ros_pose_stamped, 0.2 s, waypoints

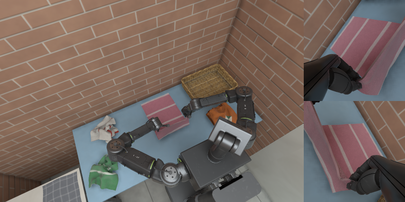R 425 -122 132, -28 -12 -95, 86 40 -30, 0, tips 14 33 105, 17 42 105, 5 43 107, -10 38 102, -23 40 92. L 425 121 132, -30 8 -95, -92 25 31, 0, tips 12 -32 105, 19 -42 105, 6 -42 108, -10 -38 102, -23 -40 92. Base. Camera -35 286 1328, 50 -16 -85, -42 -91 -7
right_pose: {position: {x: 0.4251, y: -0.1215, z: 0.1318}, orientation: {x: -0.532, y: -0.832, z: 0.129, w: 0.085}}
right_gripper: {position: 0.0000}
right_thumb: {thumb_x: 0.0137, thumb_y: 0.0335, thumb_z: 0.1049}
right_index: {index_x: 0.0174, index_y: 0.0418, index_z: 0.1054}
right_middle: {middle_x: 0.0051, middle_y: 0.0429, middle_z: 0.1075}
right_ring: {ring_x: -0.0104, ring_y: 0.0385, ring_z: 0.1025}
right_little: {little_x: -0.0228, little_y: 0.0396, little_z: 0.0919}
left_pose: {position: {x: 0.4253, y: 0.1214, z: 0.1315}, orientation: {x: 0.599, y: -0.786, z: -0.124, w: 0.094}}
left_gripper: {position: 0.0000}
left_thumb: {thumb_x: 0.0123, thumb_y: -0.0323, thumb_z: 0.1050}
left_index: {index_x: 0.0186, index_y: -0.0415, index_z: 0.1054}
left_middle: {middle_x: 0.0056, middle_y: -0.0418, middle_z: 0.1077}
left_ring: {ring_x: -0.0104, ring_y: -0.0378, ring_z: 0.1020}
left_little: {little_x: -0.0227, little_y: -0.0399, little_z: 0.0918}
base: {forward: 0.0000, left: 0.0000, turn_left: 0.000}

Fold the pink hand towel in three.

right_pose: {position: {x: 0.4616, y: -0.1226, z: 0.1116}, orientation: {x: -0.552, y: -0.815, z: 0.146, w: 0.099}}
right_thumb: {thumb_x: 0.0158, thumb_y: 0.0614, thumb_z: 0.0909}
right_index: {index_x: 0.0161, index_y: 0.0258, index_z: 0.0980}
right_middle: {middle_x: 0.0041, middle_y: 0.0299, middle_z: 0.1002}
right_ring: {ring_x: -0.0104, ring_y: 0.0389, ring_z: 0.1024}
left_pose: {position: {x: 0.4622, y: 0.1233, z: 0.1113}, orientation: {x: 0.607, y: -0.775, z: -0.139, w: 0.110}}
left_thumb: {thumb_x: 0.0163, thumb_y: -0.0615, thumb_z: 0.0905}
left_index: {index_x: 0.0156, index_y: -0.0258, index_z: 0.0977}
left_middle: {middle_x: 0.0040, middle_y: -0.0300, middle_z: 0.1010}
left_little: {little_x: -0.0235, little_y: -0.0404, little_z: 0.0918}
base: {forward: 0.0001, left: 0.0000, turn_left: 0.000}
